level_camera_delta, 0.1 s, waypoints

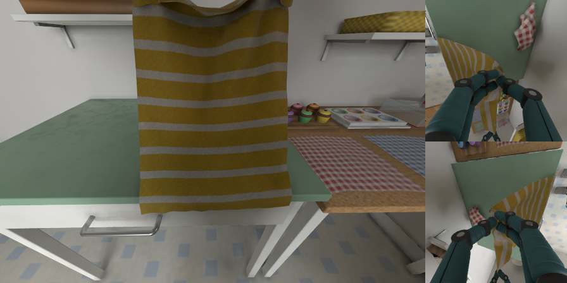R 125 -77 315, -18 91 38, 0 39 -92, 0, tips 0 -7 145, 12 5 147, -12 6 146. L -121 -77 315, 17 91 38, 0 -39 92, 0, tips 0 9 145, 12 -3 146, -12 -3 146. Base. Head 0 36. Camera 1060, 0 58 81, 100 0 0

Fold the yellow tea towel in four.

R500506520498500500501t500521488i500483491m500485492 L500505520499500500500t500479488i500514492m500518491 B500500500 E499501
